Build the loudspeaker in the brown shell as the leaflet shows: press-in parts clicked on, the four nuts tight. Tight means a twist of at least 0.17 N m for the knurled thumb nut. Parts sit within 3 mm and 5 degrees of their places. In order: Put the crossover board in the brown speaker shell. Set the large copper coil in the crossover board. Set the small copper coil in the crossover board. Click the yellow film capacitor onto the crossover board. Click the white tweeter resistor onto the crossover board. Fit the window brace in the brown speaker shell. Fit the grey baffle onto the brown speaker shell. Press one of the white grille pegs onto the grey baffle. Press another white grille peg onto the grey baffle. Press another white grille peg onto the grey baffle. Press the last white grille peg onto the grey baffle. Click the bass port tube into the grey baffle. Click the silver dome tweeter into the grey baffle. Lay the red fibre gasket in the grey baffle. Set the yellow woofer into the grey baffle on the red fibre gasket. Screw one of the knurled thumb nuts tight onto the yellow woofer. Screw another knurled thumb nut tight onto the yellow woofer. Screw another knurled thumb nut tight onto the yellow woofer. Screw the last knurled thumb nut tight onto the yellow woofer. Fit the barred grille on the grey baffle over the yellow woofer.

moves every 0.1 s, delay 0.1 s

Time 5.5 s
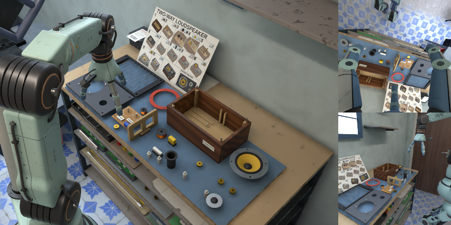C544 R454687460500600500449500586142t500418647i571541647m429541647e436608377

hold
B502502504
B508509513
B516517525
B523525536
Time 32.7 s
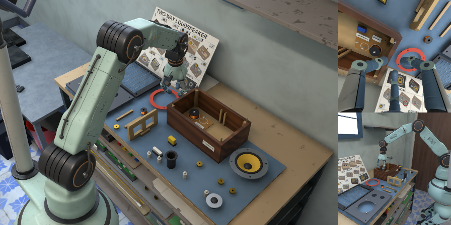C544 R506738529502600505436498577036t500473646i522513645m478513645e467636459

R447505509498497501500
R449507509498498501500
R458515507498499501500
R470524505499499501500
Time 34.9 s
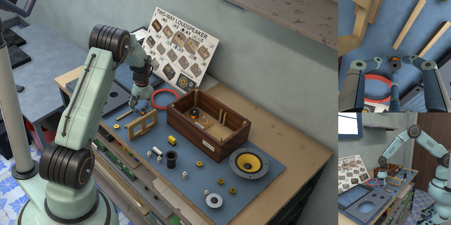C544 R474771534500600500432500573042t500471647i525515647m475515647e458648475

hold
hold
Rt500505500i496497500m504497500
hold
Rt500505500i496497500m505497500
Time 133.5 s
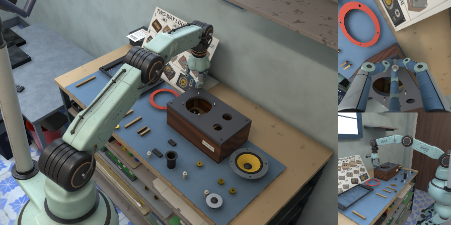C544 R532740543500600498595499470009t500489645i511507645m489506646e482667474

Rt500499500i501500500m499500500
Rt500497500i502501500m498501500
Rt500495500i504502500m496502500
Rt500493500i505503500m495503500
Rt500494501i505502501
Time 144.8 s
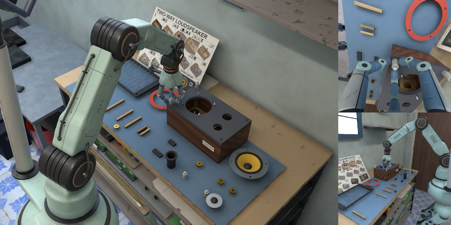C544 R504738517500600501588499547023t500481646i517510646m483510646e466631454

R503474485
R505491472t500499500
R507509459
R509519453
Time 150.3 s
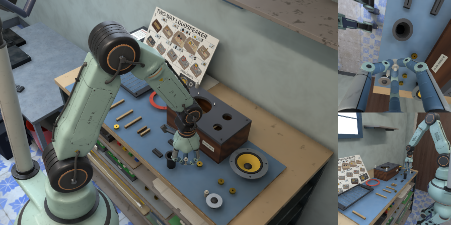C544 R518748447501600500588499547009t500489645i512507646m489506646e468618425

R529473522
R537485528
R542493532
R544497533
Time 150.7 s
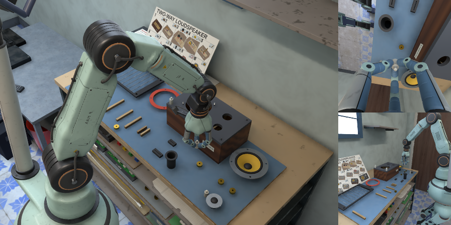C544 R529735456501600499588500547009t500489645i512507646m489506646e469618426

R545498534501500500500
R544498533
R545498533
R544498533
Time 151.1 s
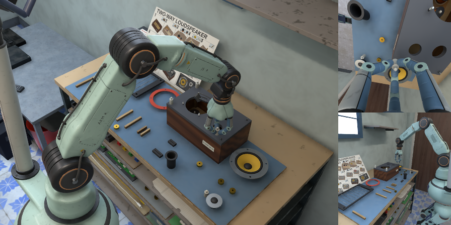C544 R548733470500600500588500547009t500489645i512507646m489506646e482629434

R544498534
R545497534
R544499533
R535506526
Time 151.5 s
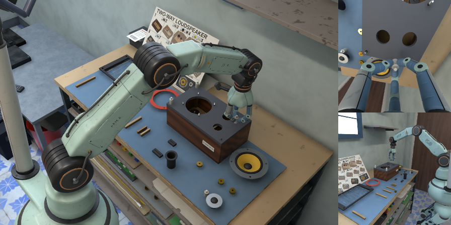C544 R567732484500600500589501547009t500489645i512507646m489506646e495646443

R524512518
R513510510
R505506503
R501503500
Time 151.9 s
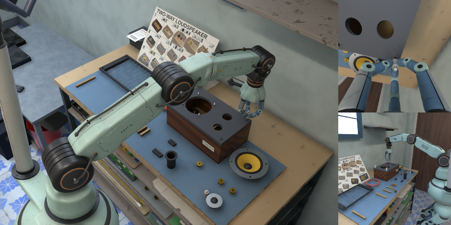C544 R578736493500600500588500547009t500489645i512507646m489506646e504665448

hold
hold
hold
R499501500500500498500
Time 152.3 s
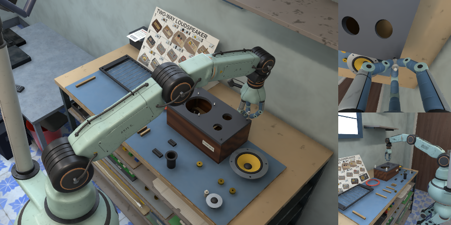C544 R578736493500600500588500547009t500489645i512507646m489506646e504665448

R498503499501500497500
R498506499
R499509499500500499500
R500510500t500519488i472485479
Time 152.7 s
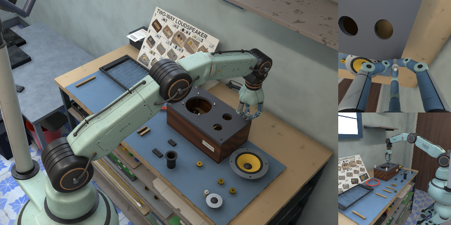C544 R578738492503600501588497547009t500489645i512507646m489506646e503661448

R500511500
R500513500
R500515500
R500517500t500520488i474485481
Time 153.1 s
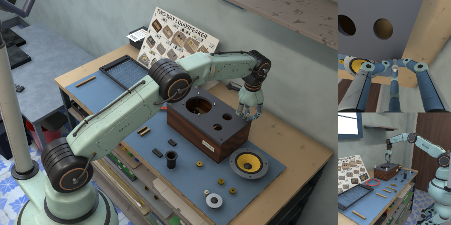C544 R578739492505600501588495547009t500489645i511507645m489506646e503661448

R500519500
hold
hold
R500511500
R500507500
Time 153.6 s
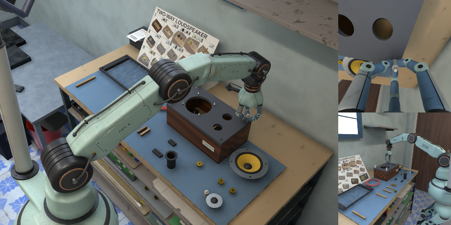C544 R578740492505600501588495547009t500489644i511507645m489506645e503662448

R500504500
R500501500
R500500500
R500499500
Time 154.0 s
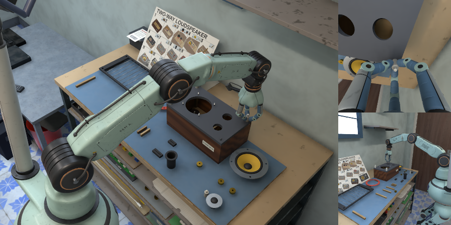C544 R578740492504600501588496547009t500489645i512507645m489506646e503662448

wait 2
R500501500
R500503500t500516491i479488486m521488485
Rt500505497i492496496m508496496
Rt500499500i501500500m499500500
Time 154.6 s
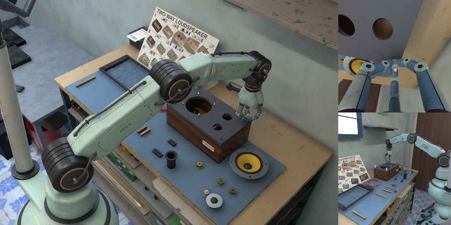C544 R578740492504600501588496547009t500488645i512507645m489506646e503662448

Rt500497500i503501500m498501500
Rt500496500i504502500m496502500
Rm497502500
hold
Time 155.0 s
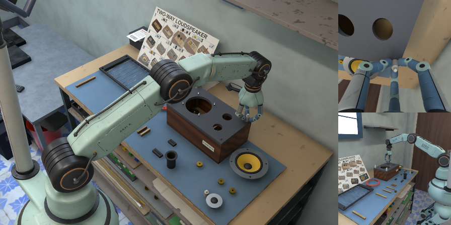C544 R578741492504600501588496547017t500484645i515509646m486507646e503662448

Rt500498500m498502500
R500498500t500497501i501501501m498502500
R500486500t500497501
R499473499500501500500t500496501i503502500m497502500
R495468493500505500500i502501500
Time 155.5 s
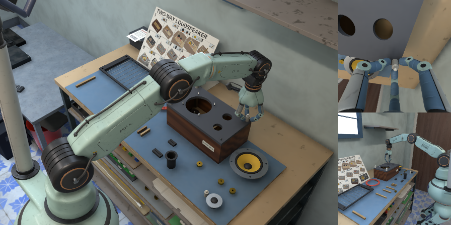C544 R578738492504600501588497547023t500481646i517510646m483510646e503661448

R490473484500510500500i502501500
R483488472501517501500t500499500
R476504462501524501500
R472512457500528501500
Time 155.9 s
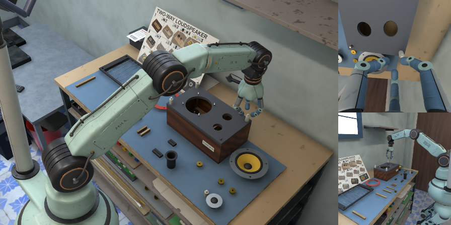C544 R574728486504600501594496533028t500478646i519511646m481511646e498649443

R470513455500529501500
R470514456500529501500
R471514456500528501500
R472514456500528502500
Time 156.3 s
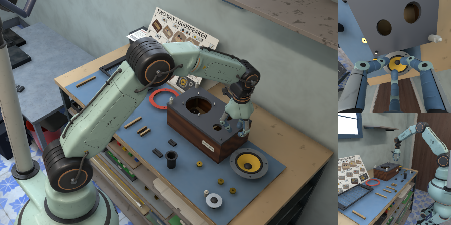C544 R561734467503600501600497491028t500478646i519511646m481511646e489634434

R471514455500529502500
R472514456500528501500
R472514457500528501500
R472514457500528501500
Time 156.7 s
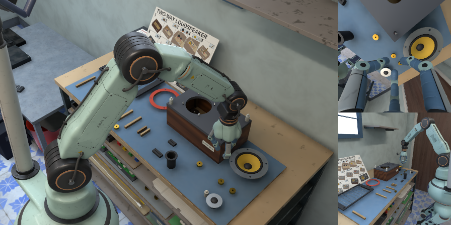C544 R549740448502600501587499450028t500478646i519511646m481511646e482626426

R472515457499527501500
R477521464499523501500
R483529474500517501500
R491535487500509501500
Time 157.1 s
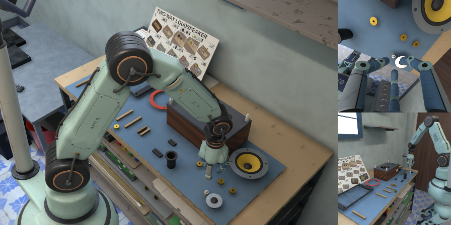C544 R538748430501600500561499421028t500478646i519511646m481511646e479622420

R497534496
R499525500499500500500
R500511500
R500503500
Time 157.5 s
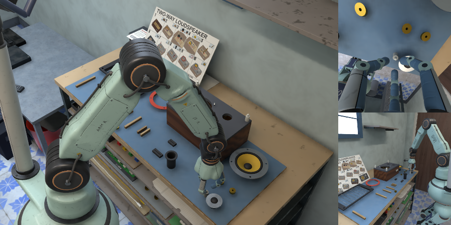C544 R535761427500600500554500416028t500478646i519511646m481511646e486628420

R500501500
hold
hold
hold
R501507500
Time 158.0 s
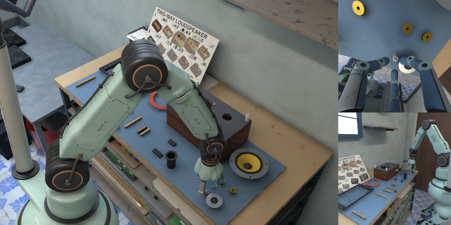C544 R535762427500600500554500416028t500478646i519511646m481511646e487628420

R502515501
R502519501
R501518500
R499512499
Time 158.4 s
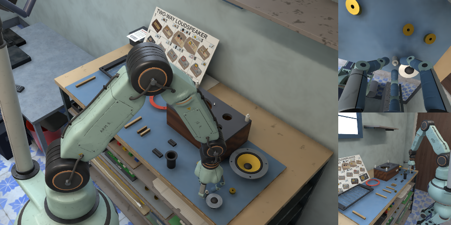C544 R536767427500600500554500416028t500478646i519511646m481511646e491631421

R500506500
hold
hold
Rt500504500i496498500m504498500
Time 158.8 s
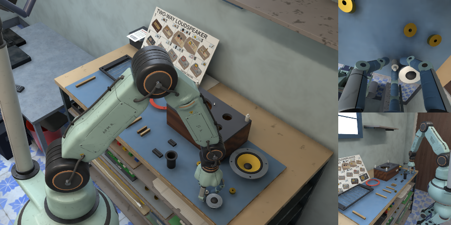C544 R536771427500600500554500416028t500478646i519511646m481511646e493633422

hold
Rt500504500i496498500
Rt500504500i496497500m504498500
Rt500504500i496497500m504498500
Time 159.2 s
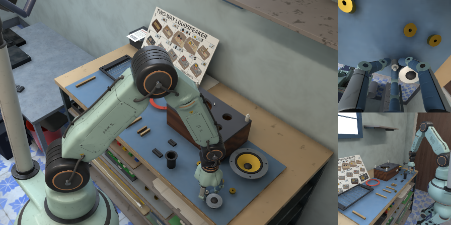C544 R536771427501600500554500416020t500482646i515509646m484509646e493633422

Rt500504500i496497500m504498500
Rt500504500i496498500m504498500
Rt500502500i499500500m499500500
Rt500507496i489494494m510494494
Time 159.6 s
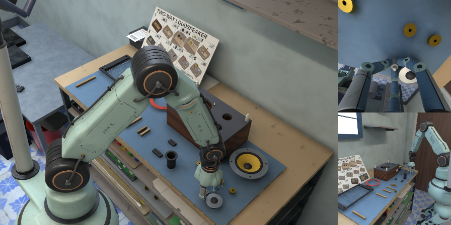C544 R536771427501600500554500416013t500486647i513507647m487508647e493633422

Rt500516491i479488486m521488486
Rt500521487i472484478m528484479
hold
hold
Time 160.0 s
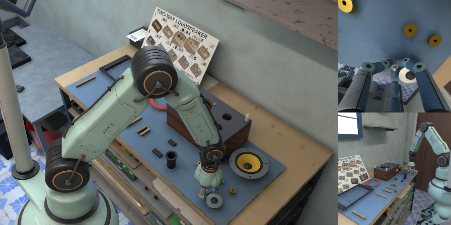C544 R536771427500600500554500416009t500488645i511506646m489507646e493633422

R500485500i474485480
R501470503
R506462516
R511463531
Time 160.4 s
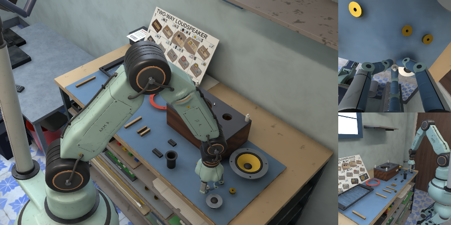C544 R536762428501600500554500416009t500488645i511506646m489507646e489630421

R515465540
R517467544
R517468545
R517468545
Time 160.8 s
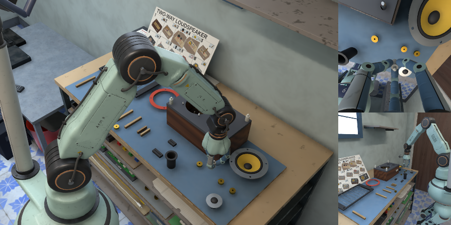C544 R542749443501600499554499416009t500488645i511506646m489507646e482626425

R516469544
R515472542
R512485532
R508499520
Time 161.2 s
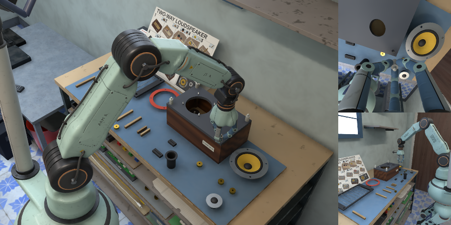C544 R549734464501600499554499416009t500488645i511506646m489507646e482628431

R504505510
R501505503
hold
R500502499
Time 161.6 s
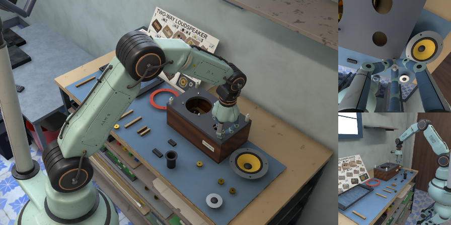C544 R551736467500600499554499416009t500488645i511506646m489507646e484630434

hold
hold
hold
R499501499
R498502499501500499500
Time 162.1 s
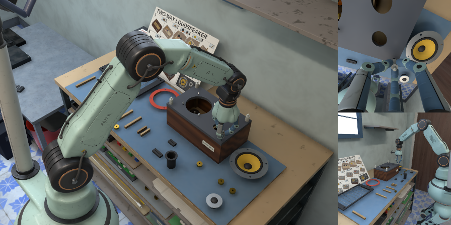C544 R551736467501600500554499416009t500488645i511506646m489507646e484630434

R499504499
R499506499
R500507500
R500507500
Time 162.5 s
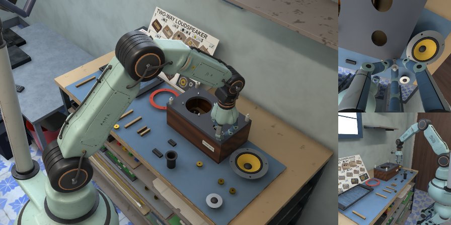C544 R550738467501600501554500416009t500488645i511506646m489507646e484630433

R500508500i473486480m525485481
R500510500
R500512500
R500514500
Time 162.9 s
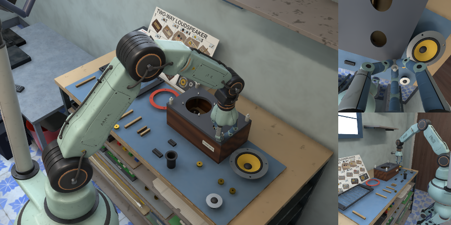C544 R550739467502600501554500416009t500488645i511506646m489507645e485631434

R499516500
R500514500
R500515500
R500514500499500501500
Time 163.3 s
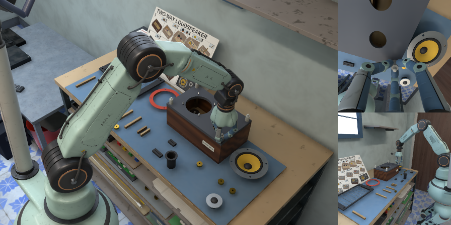C544 R550741467502600501554500416009t500488645i511506645m489507645e485631434

R500510499
R500507499
R500503500
R500500500
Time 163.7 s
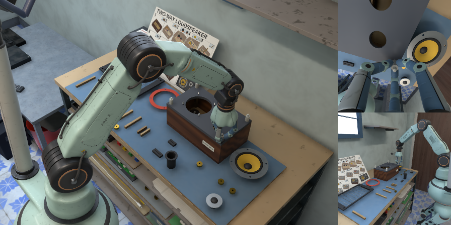C544 R550741467502600501554499416009t500488645i511506645m489507645e485631434

R500499500
R500499500
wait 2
R500501500
R500502499t500515492i479488486m520488487
Rt500505497i493496496m507496496
R500503500t500499500i501501500m499501500
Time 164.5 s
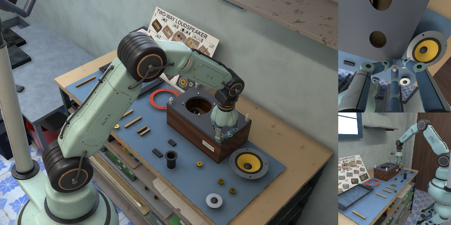C544 R550740467502600500554499416009t500488645i511506645m489507645e485631434

Rt500497500i502502500m497502500
Rt500496500i503502500m497502500
hold
hold
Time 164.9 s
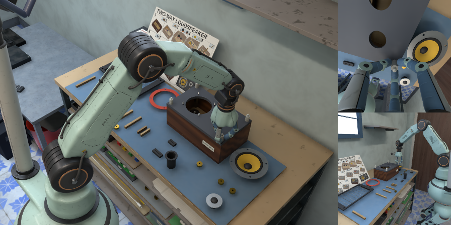C544 R550741467501600500554499416017t500484645i514508646m486509645e485631434

Rt500498501i503502501m498501501
R499497500t500498501
R500486500t500498501m498501501
R499474500t500493500i506504500m494503500
R493469499t500481500i516509500m484509500
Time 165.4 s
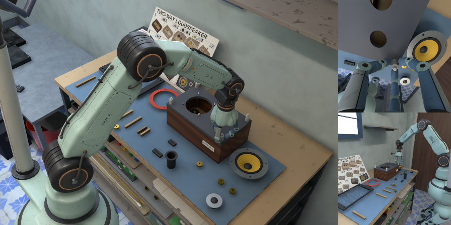C544 R550739467501600500554499416022t500481646i516510646m484510646e484631434

R484473497t500482500i516509500m484509500
R470491496
R458509494
R452517494500500501500
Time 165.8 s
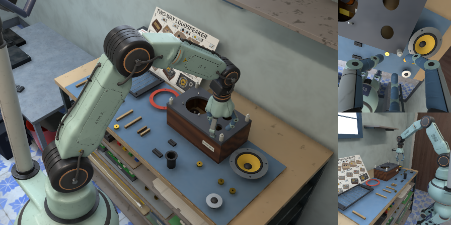C544 R543729466502600500554499416057t500463646i532518647m468518646e476624431

R451518493
R450519493
R451519493499500501500
R452520493
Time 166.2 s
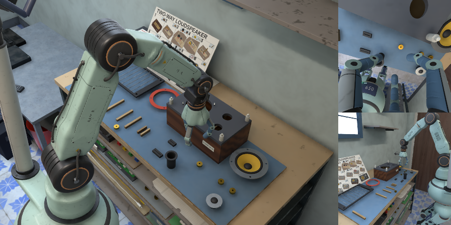C544 R525736463501600500554500416061t500462646i533519647m467519646e466618428

R457522494500500502500
R472528496
R488532498
R497523499
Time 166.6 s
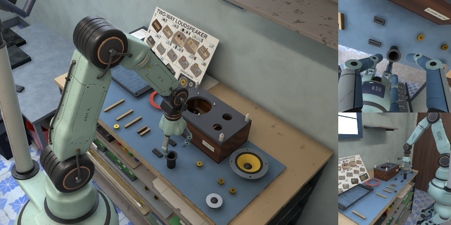C544 R505746461500600500554500416061t500462646i533519647m466519646e463617429

R500511500
hold
R500501500
hold
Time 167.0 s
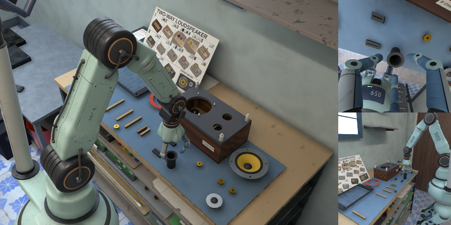C544 R504754460499600500554500416061t500462646i533519647m466519646e466619432

hold
hold
hold
R501505500500500499500
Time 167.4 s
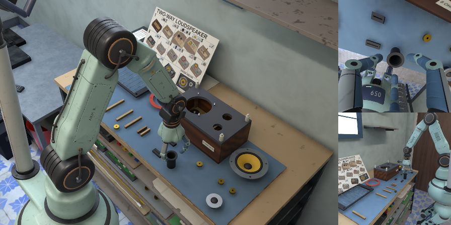C544 R504754461499600500554500416061t500462646i533519647m466519646e466619432

R502509500
R501511500
R500510500
R499508500
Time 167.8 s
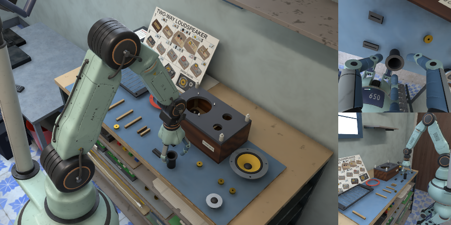C544 R504758461500600500554500416061t500462646i533519647m466519646e468621433

R500505500
hold
hold
Rt500504500i496498500m504498500
hold
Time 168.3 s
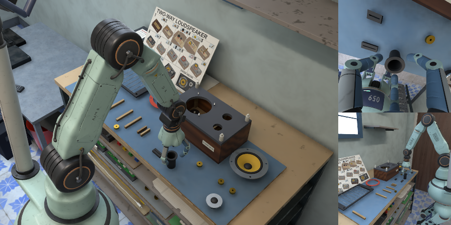C544 R504760461500600500554500416061t500462646i533519647m466519646e470622435

Rt500505500i496497500m504498500
Rt500504500i496497500m504498500
Rt500504500i496498500m503498500
Rt500504500i496498500m503498500
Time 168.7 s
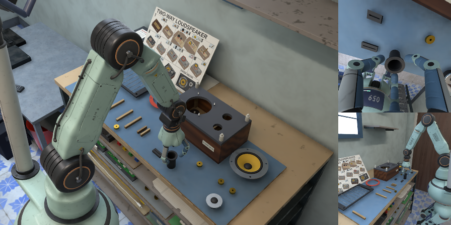C544 R504759461500600500554500416051t500467646i529516647m471517646e470622435

Rt500504500i496498500m503498500
Rt500504500i496498500m503498500
Rt500502500i497498499
Rt500508497i489494495m511494496
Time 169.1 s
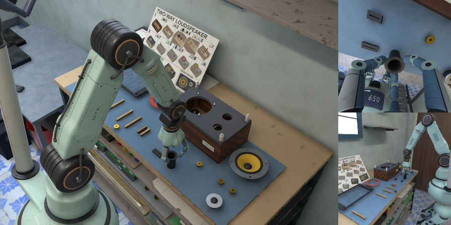C544 R504759461500600500554500416044t500471647i526515647m473516647e470622435

Rt500514494i482489491m518489492
Rt500516493i480488490m520488490
Rt500515494
hold
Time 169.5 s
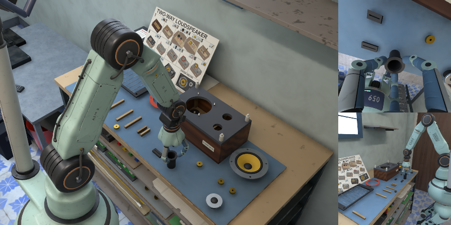C544 R504759461500600500554500416041t500472646i524514646m475515646e470622435

hold
R500487500
R500472500
R502460501
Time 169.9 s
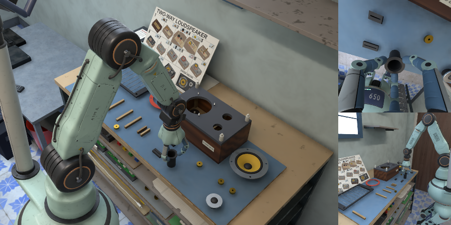C544 R504758461500600500554500416041t500472646i524514646m475515646e469621434

R507455504
R519458510
R531466516
R539474520
